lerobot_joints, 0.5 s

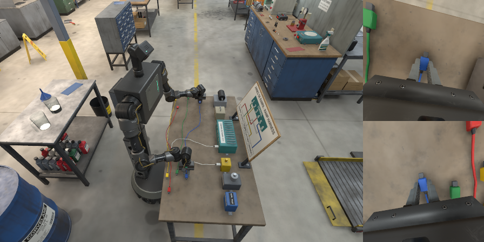R joints 8 18 -33 99 24 -102 82, 438 -276 877, 7 -25 -97, -97 -25 0, 19. L joints 1 17 24 88 19 -93 57, 362 591 876, -5 25 -97, 98 19 0, 19. Torso joints 938. Base. Camera 616 -958 2163, -20 67 -71, 96 27 -2
{"right_j1.pos": 8.4, "right_j2.pos": 17.6, "right_j3.pos": -32.6, "right_j4.pos": 98.6, "right_j5.pos": 24.1, "right_j6.pos": -101.6, "right_j7.pos": 82.5, "right_grip.pos": 18, "left_j1.pos": 1.1, "left_j2.pos": 17.3, "left_j3.pos": 24.5, "left_j4.pos": 88.3, "left_j5.pos": 18.6, "left_j6.pos": -93.2, "left_j7.pos": 57.3, "left_grip.pos": 17, "t1.pos": 937.8, "forward.pos": 0.0, "left.pos": 0.0, "turn_left.pos": 0.0}

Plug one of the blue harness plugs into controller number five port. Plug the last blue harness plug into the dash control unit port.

{"right_j1.pos": 9.0, "right_j2.pos": 18.2, "right_j3.pos": -32.1, "right_j4.pos": 100.6, "right_j5.pos": 23.6, "right_j6.pos": -103.7, "right_j7.pos": 81.5, "right_grip.pos": 0, "left_j1.pos": 0.3, "left_j2.pos": 18.0, "left_j3.pos": 22.6, "left_j4.pos": 92.5, "left_j5.pos": 18.8, "left_j6.pos": -96.7, "left_j7.pos": 57.8, "left_grip.pos": 0, "t1.pos": 937.9, "forward.pos": 0.0, "left.pos": 0.0, "turn_left.pos": 0.0}
